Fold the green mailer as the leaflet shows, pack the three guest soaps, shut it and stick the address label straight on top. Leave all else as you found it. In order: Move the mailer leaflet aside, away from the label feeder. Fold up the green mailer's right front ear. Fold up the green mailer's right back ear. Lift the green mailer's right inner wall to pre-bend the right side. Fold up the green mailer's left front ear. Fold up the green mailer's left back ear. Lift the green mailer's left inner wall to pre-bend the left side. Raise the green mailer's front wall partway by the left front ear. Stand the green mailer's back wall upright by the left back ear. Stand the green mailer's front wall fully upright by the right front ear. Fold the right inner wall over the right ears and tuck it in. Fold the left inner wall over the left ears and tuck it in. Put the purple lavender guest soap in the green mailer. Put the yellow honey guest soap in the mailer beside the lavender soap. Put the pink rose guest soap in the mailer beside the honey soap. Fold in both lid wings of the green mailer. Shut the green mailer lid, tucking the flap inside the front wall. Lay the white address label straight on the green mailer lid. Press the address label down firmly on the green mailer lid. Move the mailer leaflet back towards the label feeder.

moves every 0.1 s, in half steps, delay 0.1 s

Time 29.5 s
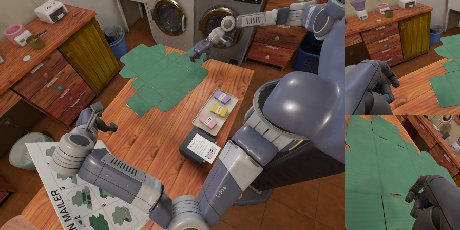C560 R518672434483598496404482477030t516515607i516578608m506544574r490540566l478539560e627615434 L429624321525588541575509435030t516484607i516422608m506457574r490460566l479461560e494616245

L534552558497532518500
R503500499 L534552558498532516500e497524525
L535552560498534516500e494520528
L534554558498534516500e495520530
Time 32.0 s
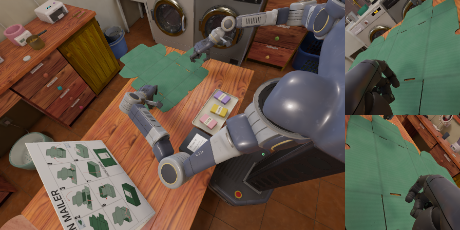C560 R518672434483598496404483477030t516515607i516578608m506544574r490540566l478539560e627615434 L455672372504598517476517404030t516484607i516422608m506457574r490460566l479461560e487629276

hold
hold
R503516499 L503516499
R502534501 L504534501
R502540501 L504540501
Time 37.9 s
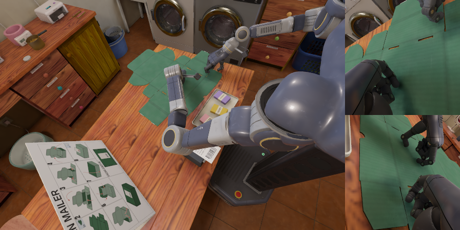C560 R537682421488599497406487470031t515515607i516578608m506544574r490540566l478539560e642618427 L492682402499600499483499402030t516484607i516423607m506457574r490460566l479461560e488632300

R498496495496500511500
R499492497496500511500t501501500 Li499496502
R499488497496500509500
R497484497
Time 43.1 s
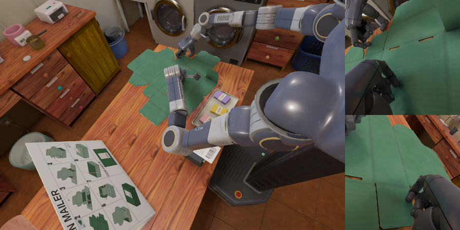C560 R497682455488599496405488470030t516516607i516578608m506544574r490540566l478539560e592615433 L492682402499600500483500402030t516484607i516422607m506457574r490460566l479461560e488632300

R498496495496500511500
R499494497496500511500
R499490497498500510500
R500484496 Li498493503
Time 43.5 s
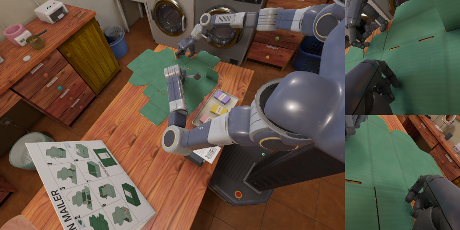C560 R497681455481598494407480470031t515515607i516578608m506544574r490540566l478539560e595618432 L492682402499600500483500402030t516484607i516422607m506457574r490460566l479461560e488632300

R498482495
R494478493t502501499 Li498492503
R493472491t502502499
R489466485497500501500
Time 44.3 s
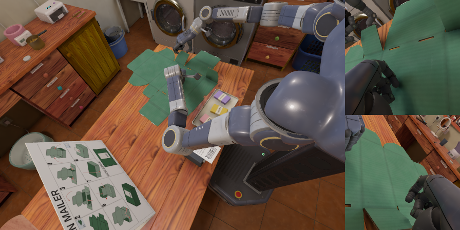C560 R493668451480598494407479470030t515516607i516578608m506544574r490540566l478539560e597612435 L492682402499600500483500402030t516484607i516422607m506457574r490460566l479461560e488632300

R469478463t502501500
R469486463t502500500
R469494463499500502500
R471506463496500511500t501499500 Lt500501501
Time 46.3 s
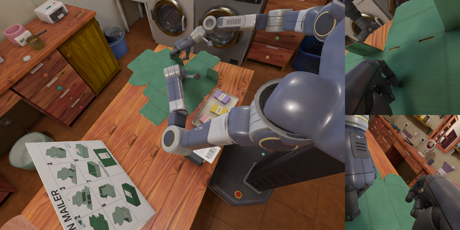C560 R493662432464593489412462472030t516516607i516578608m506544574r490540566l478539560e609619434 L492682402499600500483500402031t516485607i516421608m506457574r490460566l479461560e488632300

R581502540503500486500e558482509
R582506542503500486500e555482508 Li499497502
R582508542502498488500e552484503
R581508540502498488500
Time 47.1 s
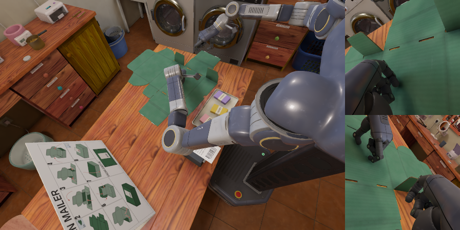C560 R527668451479598494407478470030t516516607i516578608m506544574r490540566l478539560e631616433 L492682402499600500483500402031t516485607i516421608m506457574r490460566l479461560e488632300

R536544535
R525538529501500498500
R517528522 Li499497502
R509514510
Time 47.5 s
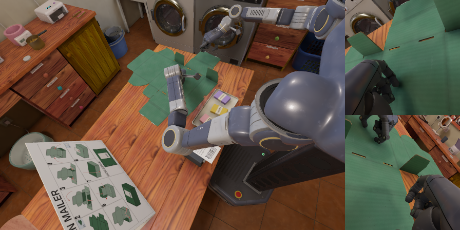C560 R534676457480598494407479470030t516516607i516578608m506544574r490540566l478539560e631619431 L492682402499600500483500402031t516485607i516421608m506457574r490460566l479461560e488632300

Li499498502
R500500500
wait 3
R498500499
hold
hold
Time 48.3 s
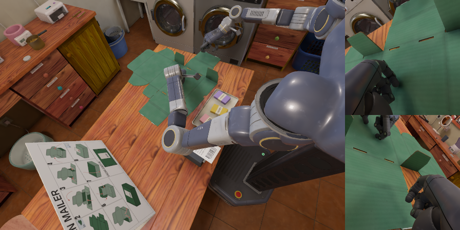C560 R534677458480598494407479470030t516516607i516578608m506544574r490540566l478539560e631620431 L492682402499600500483500402031t516485607i516421608m506457574r490460566l479461560e488632300

Lt500499500
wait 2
R501518503488500510500 L501516496i499498502
R504534506477500521500 L501516498
R501534503474500524500
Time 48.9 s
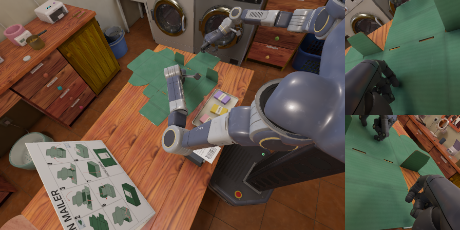C560 R534680458473595485409469473030t516516607i516578608m506544574r490540566l478539560e628624429 L492682402499600500483500402030t516484607i516422607m506457574r490460566l479461560e488632300

R497524497474500524500 Li499498502
R491510490475500520500
R487500484478500517500
R489490485482500514500e481504499
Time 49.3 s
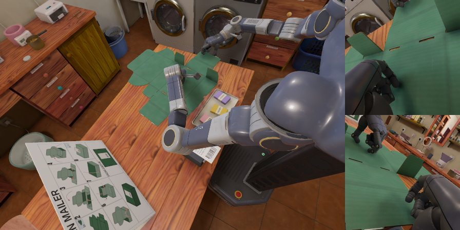C560 R532683456458585468415451480030t516516607i516578608m506544574r490540566l478539560e622630426 L492682403499600500483500402029t516484607i516422607m506457574r490460566l479461560e488632300

R492484488484500513500 Lt500501500
R494470493487500512500 Li499497502
R494458493487500512500
R493446491490500509500 Li499496502
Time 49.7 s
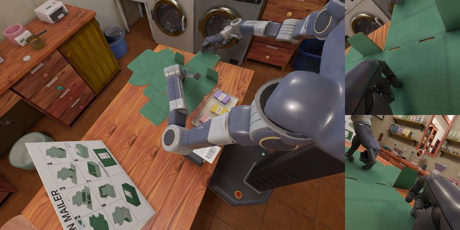C560 R530676454450576459421441486030t516516607i516578608m506544574r490540566l478539560e621630425 L492682403499600500483500402030t516484607i516423607m506457574r490460566l479461560e488632300

R489438485493500506500
R483432478e525492503
R477432472t499500500e523490507
R470434465501500498500e519490505 Li499495502
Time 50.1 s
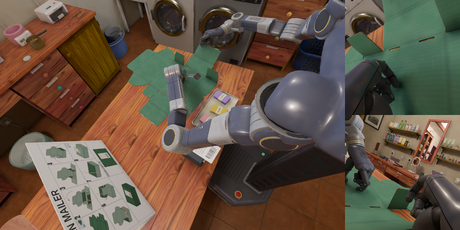C560 R526662449448574457422438488030t516515607i516578608m506544574r490540566l478539560e626629425 L492682403499600500483500402030t516484607i516423607m506457574r490460566l479461560e488632300

R464436459504500495500e514486508
R458442452510500491500t500500499e511478515 L501516496498500499500
R454448446516500487500
R448456440519500484500t501500499 Li499494502
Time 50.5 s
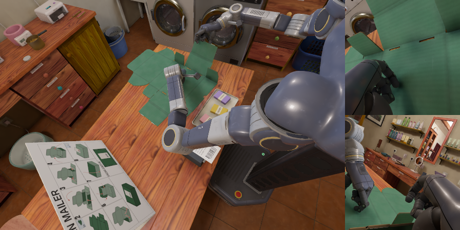C560 R518649440454580463418445483030t515516607i516578608m506544574r490540566l478539560e629624429 L492682403500600500483500401030t516484607i516423607m506457574r490460566l479461560e488632300

R442464433522500483500e482448536
R441476430522500483500e467438541
R442488433522500481500e454428542
R455496449522502481500e450428536 Li499494503
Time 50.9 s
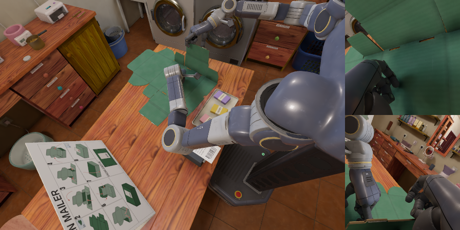C560 R506644425466591477412461475030t516516607i516578608m506544574r490540566l478539560e622611437 L492682403500600500483500401030t516484607i516422607m506457574r490460566l479461560e488632300

R470498467522502483500e457430529
R490480488519500484500e470426523
R504460500516500485500e478422517
R516466502514500480500
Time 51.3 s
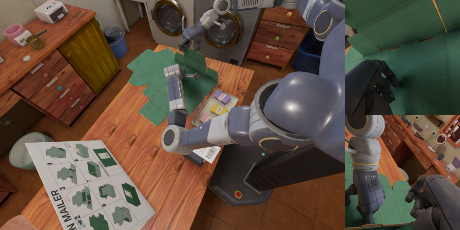C560 R503640422478597491407477471030t516516607i516578608m506544574r490540566l478539560e615594443 L492682403500600500483500401030t516484607i516422607m506457574r490460566l479461560e488632300

R524484499513500473500 Li499493503
R525496497511500472500 Lt501501501
R523502496508500473500t500499500
R516502498505500482500
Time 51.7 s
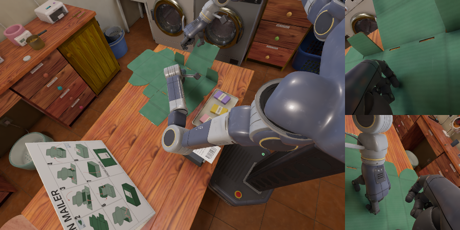C560 R509638422498600500405498469030t516516607i516578608m506544574r490540566l478539560e610582444 L492682403500600500483500401030t516484607i516422608m506457574r490460566l479461560e488632300

hold
Lt500502500i498493502
hold
R498504499 L500512494
R490524488 L499490487
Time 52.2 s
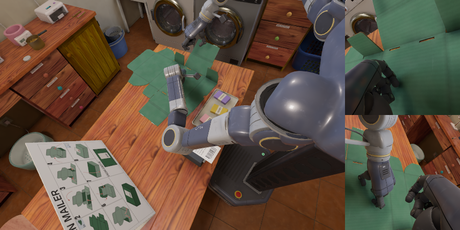C560 R510639422501600500405501469030t516515607i516578608m506544574r490540566l478539560e609581444 L492682403500600500483500402030t516484607i516421607m506457574r490460566l479461560e488632300

R480548475e473516498 L493466474500500500500
R471566463e461522496 L480464445507498498500t500499500i499500500
R468576456e447530493 L469478413511500498500i501505499
R465582450 L466488397514500497500i501506498e531534396
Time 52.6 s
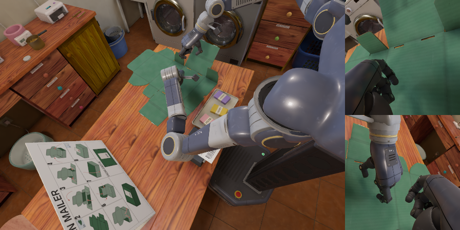C560 R504653415501600500405501469030t516515607i516578608m506544574r490540566l478539560e601586443 L488677392500600504483504402033t516485607i515417609m506457574r490460566l479461560e489634288

R464582454 L466490397514500497500e545526399
R466582459 L465490401516500498500e554518409
R473586464 L469496402514502497500
R483576478 L474496411512502496500
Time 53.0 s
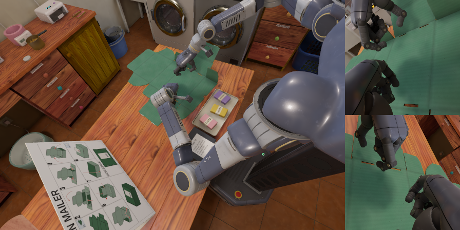C560 R496671406501600500405501469030t516515607i516578608m506544574r490540566l478539560e590595439 L480675370502599516483516403030t516484607i516421608m506457574r490460566l479461560e501640267

R494566489 L482500423510500497500
R500552496 L501508442
R503538499 L519514462
R504520501 L517510483500502500500
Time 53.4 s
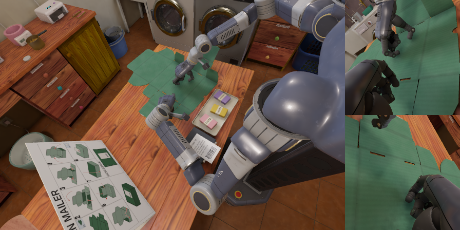C560 R495682404501600500405501469030t516515607i516577607m506544574r490540566l478539560e588603436 L480676358503598521484521404030t516484607i516421608m506457574r490460566l479461560e513643259

R504512501
L500502500
hold
Ri499501501 L500502500498500499500
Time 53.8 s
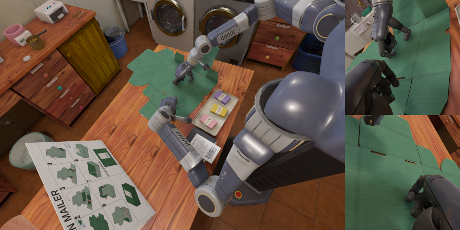C560 R495682404501600500405501469030t516516607i516578607m506544574r490540566l478539560e587603436 L481677357503598521483521404030t516484607i516421608m506457574r490460566l479461560e513643259

L500512500494500500500
R502514501 L499524502489500502500e484494502
L501526503489500502500e484494502
L501522503490500503500e490496505
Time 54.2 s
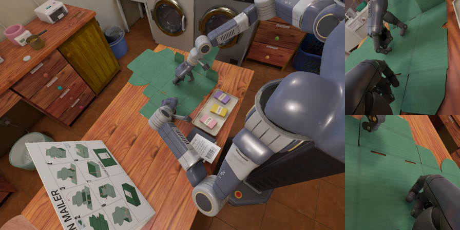C560 R495682404501600500405501469030t516515607i516578607m506544574r490540566l478539560e587603436 L481681357503599514483514403030t516484607i516421608m506457574r490460566l479461560e511643259

Ri499502501 L506514507e496500505
Rt499500500 L509504510
L509500510505500498500
L504498506512500496500
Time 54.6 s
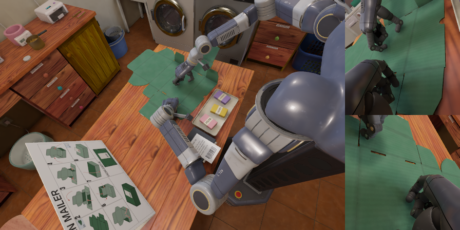C560 R495682404501600500405501469030t516515607i516578607m506544574r490540566l478539560e587603436 L482682358502599513483513402030t515484607i516421608m506457574r490460566l479461560e510643260

L502494501514500497500
L504490501511500498500
Ri499503501 L503484503
Ri499503502 L505482504
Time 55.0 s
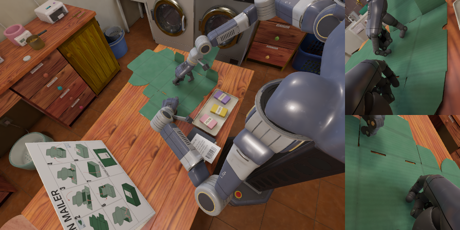C560 R495682404501600500405501469030t516515607i516578607m506544574r490540566l478539560e587603436 L482680358503598520483521404031t515485607i516421608m506457574r490460566l479461560e514644259

L506476507
L507472509t502499499
Ri499504502 L512466513
L515464516
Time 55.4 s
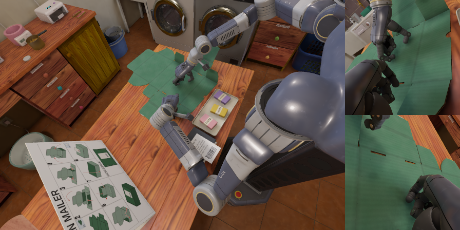C560 R494682404501600500405501469030t516515607i516577607m506544574r490540566l478539560e587603436 L483674360503598520483521404031t515485607i516421608m506457574r490460566l479461560e511643259

L519464522
L524466526
L529470530
Ri499505502 L528476532
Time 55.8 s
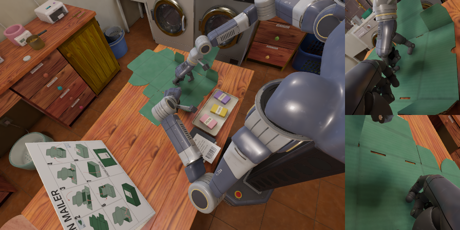C560 R495682404501600500405501469030t516515607i516577607m506544574r490540566l478539560e587603436 L488667365503598520483521404030t516484607i516421608m506457574r490460566l479461560e508642262

L528484534e481496516
L528490534
L530500533511500498500
Ri499505502 L532512534523500496500
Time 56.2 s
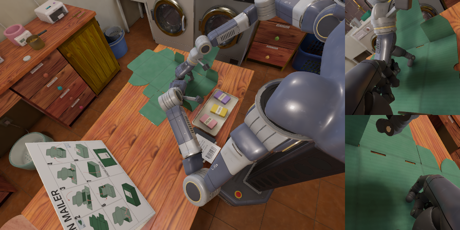C560 R495682404501600500405501469030t516515607i516578607m506544574r490540566l478539560e587603436 L494665372504597523483524404030t517484607i516421608m506457574r490460566l479461560e506643266

L531522531527498495500t500501500
L527530530526498495500
L522536526516500498500
Ri499505502 L516540519
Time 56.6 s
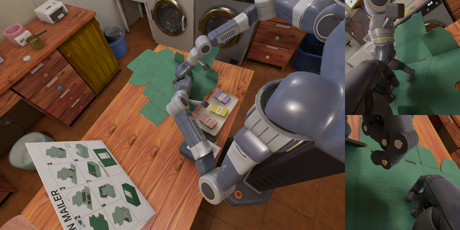C560 R495682404501600500405501469030t516516607i516578607m506544574r490540566l478539560e587603436 L500671379507592539485540410030t517484607i516421608m506457574r490460566l479461560e519649267

L511534515
Ri499506502 L508528512t499501500
Rt499500501 L506520507
L501508503
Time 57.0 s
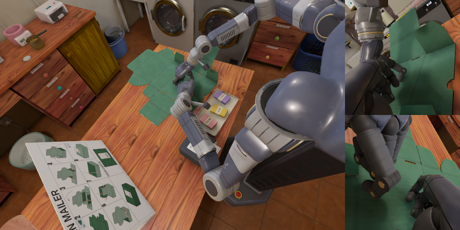C560 R495682404501600500405501469031t516516607i516579607m506544574r490540566l478539560e587603436 L503677382507592540484540410031t516485607i516421608m506457574r490460566l479461560e522651269

L488480504
L473454505
Ri499504503 L459438506
L443434508e424468508
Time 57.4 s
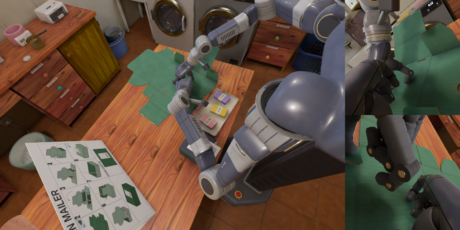C560 R495682404501600500405501469031t516516607i516579607m506544574r490540566l478539560e587603436 L497668383507592539484540410031t516485607i516421608m506457574r490460566l479461560e514648270

L424458508496500500500e417458511
L408488506489500502500t500499500e421456517
L402508503489500502500e431458523
L400514503489500502500
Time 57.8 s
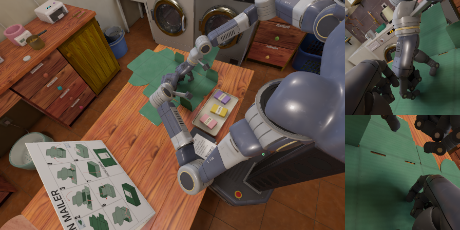C560 R494682404500600500405500469030t516516607i516578608m506544574r490540566l478539560e587603436 L479664384506594533484534407030t516484607i516421608m506457574r490460566l479461560e497639274

L400516503489498502500
L402518503488498504500
L404520504486500503500
L409522508489500502500
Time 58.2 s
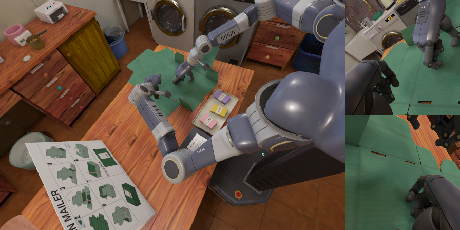C560 R494682404500600500405500469030t516516607i516578608m506544574r490540566l478539560e587603436 L457668385504597524483524404030t516484607i516421608m506457574r490460566l479461560e486630282

L423530518493500502500
Ri499505502 L441536527
L458534527
L472528522499498502500
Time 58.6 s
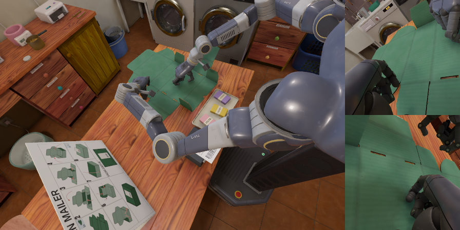C560 R494682404500600500405500469030t516516607i516578608m506544574r490540566l478539560e588603436 L443675390504598521483521404030t516484607i516421608m506457574r490460566l479461560e482625296

Rt499499500 L485516511
hold
hold
hold
